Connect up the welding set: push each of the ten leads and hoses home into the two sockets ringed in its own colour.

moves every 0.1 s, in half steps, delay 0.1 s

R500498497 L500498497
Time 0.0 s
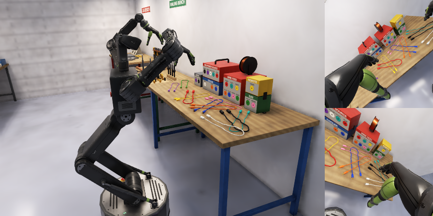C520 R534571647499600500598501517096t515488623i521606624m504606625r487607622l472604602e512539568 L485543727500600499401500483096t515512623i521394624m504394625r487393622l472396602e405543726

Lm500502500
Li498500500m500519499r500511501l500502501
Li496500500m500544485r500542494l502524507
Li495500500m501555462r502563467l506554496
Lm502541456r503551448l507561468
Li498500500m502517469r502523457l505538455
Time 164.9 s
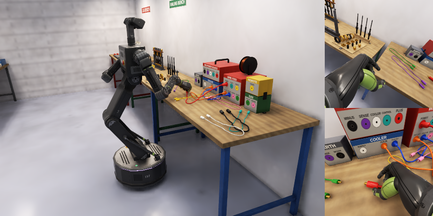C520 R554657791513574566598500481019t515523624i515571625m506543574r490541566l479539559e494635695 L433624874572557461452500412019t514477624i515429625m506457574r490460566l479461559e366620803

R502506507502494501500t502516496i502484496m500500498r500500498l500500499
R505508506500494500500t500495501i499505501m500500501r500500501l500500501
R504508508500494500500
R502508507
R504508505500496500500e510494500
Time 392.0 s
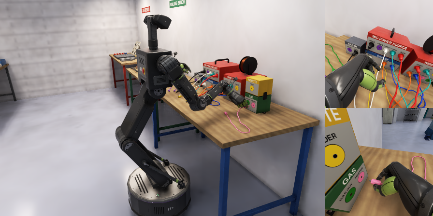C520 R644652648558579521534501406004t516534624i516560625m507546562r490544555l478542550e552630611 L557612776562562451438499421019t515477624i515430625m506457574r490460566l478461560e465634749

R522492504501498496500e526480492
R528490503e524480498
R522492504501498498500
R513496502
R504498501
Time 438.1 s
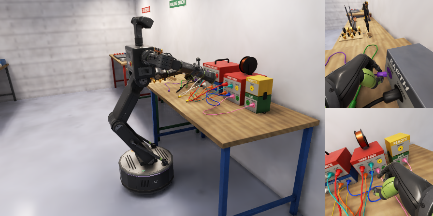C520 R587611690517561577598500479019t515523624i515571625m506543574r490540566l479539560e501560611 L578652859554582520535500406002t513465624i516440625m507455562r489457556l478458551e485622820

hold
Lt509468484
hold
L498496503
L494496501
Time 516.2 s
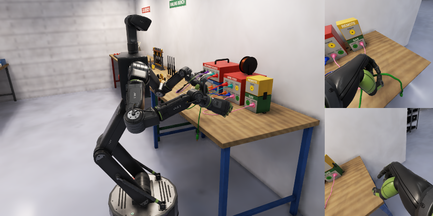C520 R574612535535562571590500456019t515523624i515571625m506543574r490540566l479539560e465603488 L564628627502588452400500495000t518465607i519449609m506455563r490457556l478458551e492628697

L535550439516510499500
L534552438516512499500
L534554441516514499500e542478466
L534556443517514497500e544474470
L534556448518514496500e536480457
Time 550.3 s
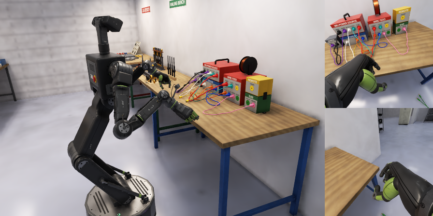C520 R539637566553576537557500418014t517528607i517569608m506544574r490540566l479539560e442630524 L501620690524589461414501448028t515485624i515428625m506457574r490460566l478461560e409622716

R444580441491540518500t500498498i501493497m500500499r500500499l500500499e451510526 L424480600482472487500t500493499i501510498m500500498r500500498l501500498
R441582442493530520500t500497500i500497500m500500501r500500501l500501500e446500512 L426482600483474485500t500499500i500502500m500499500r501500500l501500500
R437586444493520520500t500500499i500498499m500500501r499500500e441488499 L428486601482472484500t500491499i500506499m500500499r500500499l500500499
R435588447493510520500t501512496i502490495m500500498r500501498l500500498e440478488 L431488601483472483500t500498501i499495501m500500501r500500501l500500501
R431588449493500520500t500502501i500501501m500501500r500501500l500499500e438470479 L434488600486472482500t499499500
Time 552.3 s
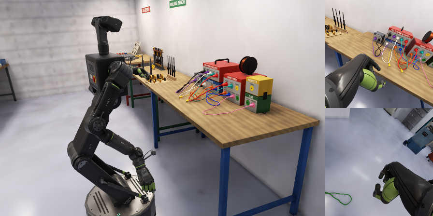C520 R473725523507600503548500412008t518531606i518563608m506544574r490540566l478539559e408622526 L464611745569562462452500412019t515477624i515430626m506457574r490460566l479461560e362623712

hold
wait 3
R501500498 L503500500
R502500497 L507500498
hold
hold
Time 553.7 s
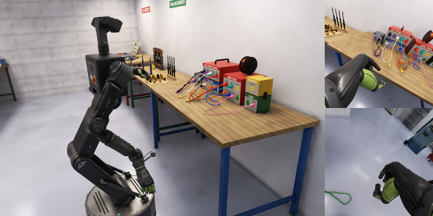C520 R473728523506600504549500413008t518531606i518563608m506544574r490540566l478539559e409623526 L465613745569562462452500412019t515477624i515430626m506457574r490460566l479461560e362624712

R503528500e498530499 L502528501e500530500
R501534498e500536500 L502534501e500536500
R500542500e502542501 L503540500e500540500
R500546500e503546502 L503546500e500544497
R502548501e504548505 L503550500e499546494
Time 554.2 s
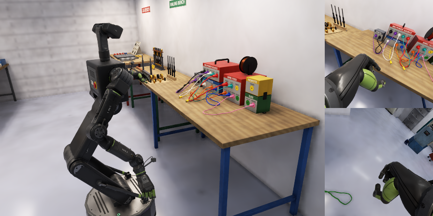C520 R473737523506600504549500413008t518531606i518563608m506544574r490540566l478539559e409632526 L465623745569562462452500412019t515477624i515430626m506457574r490460566l479461560e362633712

R503546500e502546504 L502546501e498544496
R503544500e502544501 L502542501e498542499
R503540500e501542498 L503540500e500542500
R502538501e501540498 L503538500e500542500
R500540500e500540500 L503538500e500540500
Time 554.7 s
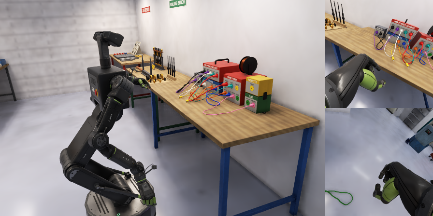C520 R473750523506600504549500413008t518531606i518563608m506544574r490540566l478539559e410644527 L465635745569562462452500412019t515477624i515430626m506457574r490460566l479461560e362645711

R500538500e498540499 L503538500e499540502
R500538500e498540499 L503540500e499540502
R501540498e500542500 L502542501e498542499
R501542498e500542500 L502540501e498542499
R502542501e502544501 L503542500e498542499
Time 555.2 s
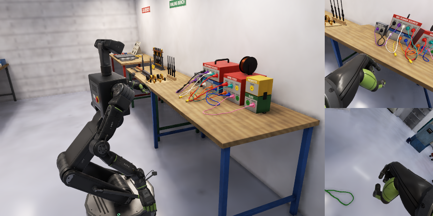C520 R473761523506600504549500413008t518531606i518563608m506544574r490540566l478539559e409655527 L465646745569562462452500412019t515477624i515430626m506457574r490460566l479461560e362656711

R502540501e500542500 L503540500e498542499
R502538501e500540500 L500538500e500540500
R500538500e498540499 L500538500e500540500
R500542500e500542500 L503542500e498542499
R501542498e500542500 L503542500e500542500
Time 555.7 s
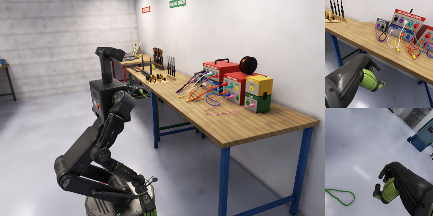C520 R473772523506600504549500413008t518531606i518563608m506544574r490540566l478539559e409666527 L465657745569562462452500412019t515477624i515430626m506457574r490460566l479461560e362667711

R503540500e500540500 L503540500e500542500
R500538500e498540499 L503538500e500540500
R500540500e500542500 L503542500e498540499
R500542500e500542500 L502542501e498540499
R502540501e500542500 L502540501e500540500
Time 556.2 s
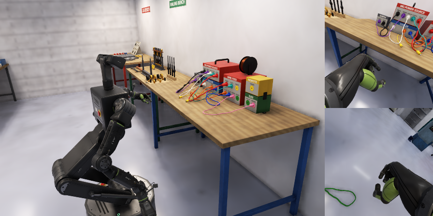C520 R473783523506600504549500413008t518531606i518563608m506544574r490540566l478539559e409678527 L465669745569562462452500412019t515477624i515430626m506457574r490460566l479461560e362678711

R502540501e500542500 L502540501e498542499
R500540500e500540500 L503540500e498542499
R500538500e500540500 L501538498e500540500
R501540498e500540500 L501538498e498540499
R501538498e500540500 L502538501e500540500
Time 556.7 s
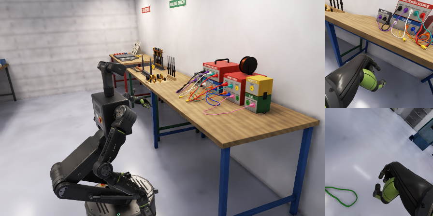C520 R473794523506600504549500413008t518531606i518563608m506544574r490540566l478539559e409689527 L465680744569562462452500412019t515477624i515430626m506457574r490460566l479461560e362689711

R502540501e500540500 L502540501e500540500
R500540500e500540500 L502540501e498540499
R500540500e500540500 L503540500e498540499
R500538500e500540500 L503538500e500540500
R502540501e500540500 L503540500e498540499
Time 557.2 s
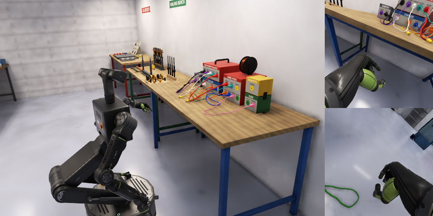C520 R473805523506600504549500413008t518531606i518563608m506544574r490540566l478539559e409700527 L465691745569562462452500412019t515477624i515430626m506457574r490460566l479461560e362700711

R501538498e498540499 L502538501e497540500
R500538500e498540499 L500540500e497540500
R500538500e498540499 L500540500e498542499
R502542501e502542501 L503542500e500542497
R501540498e502540501 L503538500e500540500
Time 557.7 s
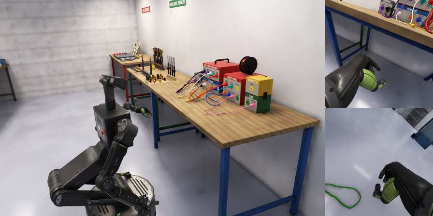C520 R473816523506600504549500413008t518531606i518563608m506544574r490540566l478539559e409711527 L465702745569562462452500412019t515477624i515430626m506457574r490460566l479461560e362711711

R500536500e498538499 L502536501e499538502
R500530500e496536495 L502530501e499538504
R500524500e496530495 L502524501e501534506
R500518500e498522496 L501518498e500524503
R500512500e500514500 L501512498e498512499
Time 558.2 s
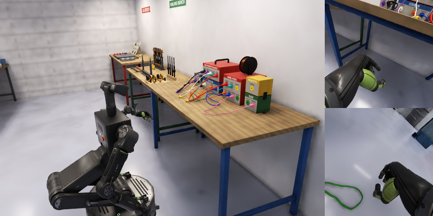C520 R473825523506600504549500413008t518531606i518563608m506544574r490540566l478539559e409721526 L465710745569562462452500412019t515477624i515430626m506457574r490460566l479461560e363721712

Re502506501
L502502501
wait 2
R500502500
R500510500e502510501 L503510500e498510499
R502526501e500526500 L503526500e498526499
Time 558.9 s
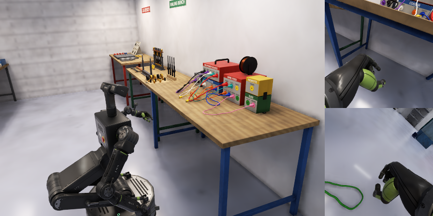C520 R473826523506600504549500413008t518531606i518563608m506544574r490540566l478539559e409722526 L465711745569562462452500412019t515477624i515430626m506457574r490460566l479461560e362723712

R502538501e500540500 L500538500e498540499
R500542500e499544502 L500542500e498544499
R500538500e498540499 L503538500e500540500
R500524500e498526499 L503526500e500528500
Re500510500
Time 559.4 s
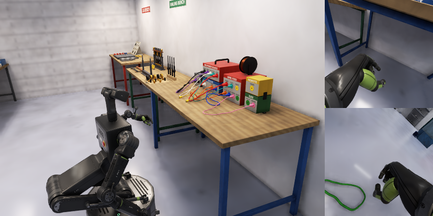C520 R473836523506600504549500413008t518531606i518563608m506544574r490540566l478539559e409732526 L465721745569562462452500412019t515477624i515430626m506457574r490460566l479461560e362732712

hold
hold
R500502500
hold
R502504501500502500500
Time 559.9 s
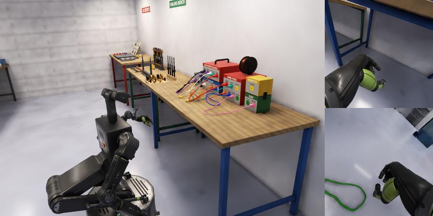C520 R473837523506600504549500413008t518531606i518563608m506544574r490540566l478539559e409733526 L465722745569562462452500412019t515477624i515430626m506457574r490460566l479461560e362734712

R506512505500504500500
R510524510500506500500
R516542519500510500500
R519558524499514502500
R518568526499512502500e550548550
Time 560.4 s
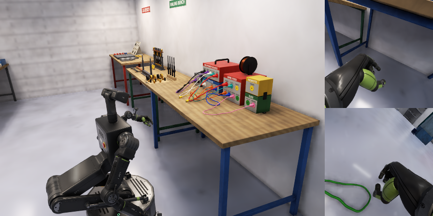C520 R476844526506600503543500410008t518531606i518563608m506544574r490540566l478539559e412737531 L465722745569562462452500412019t515477624i515430626m506457574r490460566l479461560e362734712

R513568520500508500500e559538534
R506560509500504500500e556528522
R502546501e543520519
R500530500e525514516
R500518500
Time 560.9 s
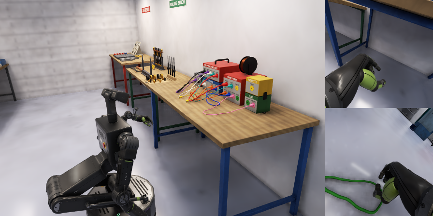C520 R478859529507600502538500408008t518531606i518563608m506544574r490540566l478539559e425747540 L465722745569562462452500412019t515477624i515430626m506457574r490460566l479461560e362734712

hold
hold
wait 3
R499500502
hold
hold
